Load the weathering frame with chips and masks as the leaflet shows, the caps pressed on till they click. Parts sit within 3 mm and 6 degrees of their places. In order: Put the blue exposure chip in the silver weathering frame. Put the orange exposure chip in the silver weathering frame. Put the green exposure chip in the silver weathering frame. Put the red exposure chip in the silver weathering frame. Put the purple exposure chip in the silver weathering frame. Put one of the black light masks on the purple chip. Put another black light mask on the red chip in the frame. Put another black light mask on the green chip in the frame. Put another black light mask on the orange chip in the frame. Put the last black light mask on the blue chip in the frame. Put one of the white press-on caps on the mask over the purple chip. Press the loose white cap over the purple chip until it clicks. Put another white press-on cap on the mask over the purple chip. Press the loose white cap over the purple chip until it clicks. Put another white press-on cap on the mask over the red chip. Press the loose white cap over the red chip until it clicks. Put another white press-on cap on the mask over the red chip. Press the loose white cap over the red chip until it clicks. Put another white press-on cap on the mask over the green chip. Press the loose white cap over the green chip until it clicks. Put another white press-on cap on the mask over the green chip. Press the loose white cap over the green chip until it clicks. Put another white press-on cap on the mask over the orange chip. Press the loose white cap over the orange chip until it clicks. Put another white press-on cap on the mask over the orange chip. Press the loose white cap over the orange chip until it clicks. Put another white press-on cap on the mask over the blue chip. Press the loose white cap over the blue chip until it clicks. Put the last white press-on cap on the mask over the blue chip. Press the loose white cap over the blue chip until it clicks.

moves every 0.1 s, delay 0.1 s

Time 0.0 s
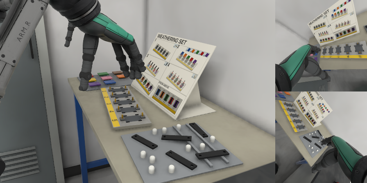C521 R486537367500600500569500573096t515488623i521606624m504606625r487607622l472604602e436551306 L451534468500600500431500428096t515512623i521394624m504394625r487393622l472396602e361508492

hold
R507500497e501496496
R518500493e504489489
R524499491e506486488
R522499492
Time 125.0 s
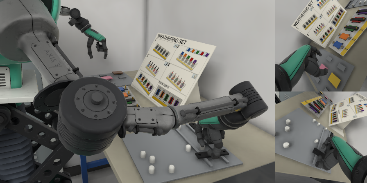C521 R549597390500600500475500597016t517525606i518568608m507543574r490541566l479539559e484541331 L452564544500600500400500510035t515488624i515419626m507457574r490460566l479461560e348497529

R500509500
R500506500
R500503500
hold
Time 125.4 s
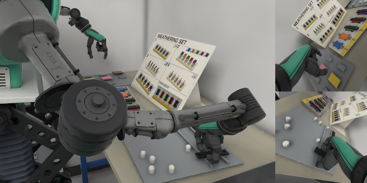C521 R548600390500600500475500597016t517525606i518568608m507543574r490541566l479539559e484542332 L452564544500600500400500510035t515488624i515419626m507457574r490460566l479461560e349497529

hold
Rt500503500i500497500
Rt500505500i500495500
Ri500495500
Ri500495500
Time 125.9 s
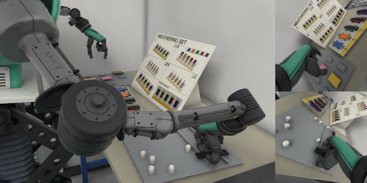C521 R548601390500600500475500597012t517527606i518565608m507543574r490541566l479539559e484542332 L452564544500600500400500510035t515488624i515419626m507457574r490460566l479461560e349497529

Rt500498501i500499500
Rt500500499i500498498
Rt501503498i501496497m500500497r500500497l500501498
Rt501504498l501500497
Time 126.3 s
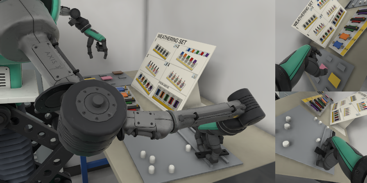C521 R548601390500600500475500597010t517528606i518563607m507543574r490541565l479539559e484542332 L452564544500600500400500510035t515488624i515419626m507457574r490460566l479461560e348497529

Rt500503499i500496499m500500497r500500497l501500497
Rt500501500i501497500m500500497r500500497l500500498
R500500500m500500497l500500498
Ri501496499m500500497r500501497l500501498
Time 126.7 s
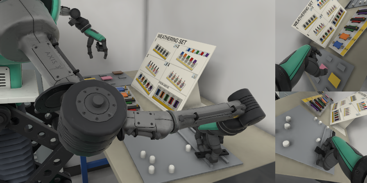C521 R549600390500600500475500597008t518530606i518563608m507543569r490541561l479539556e484542332 L452564544500600500400500510035t515488624i515419626m507457574r490460566l479461560e349497529

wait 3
Ri500496498m500501499l500501499
Rt499502499
Rm500501498r499501499
Ri501495498r499501498l500500499
Rm500500498l500501499
